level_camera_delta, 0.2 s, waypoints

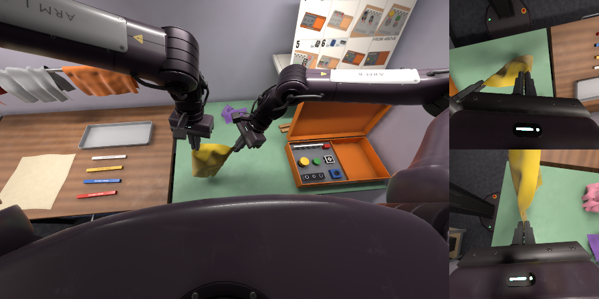R 45 499 270, -43 89 -18, -34 3 94, 2. L -94 424 239, -6 98 -17, -98 -2 21, 2. Base. Head -6 62. Camera 709, 0 88 47, 100 0 0

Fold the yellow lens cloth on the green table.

R515489493503508490499 L504507497503488499502 B500500500
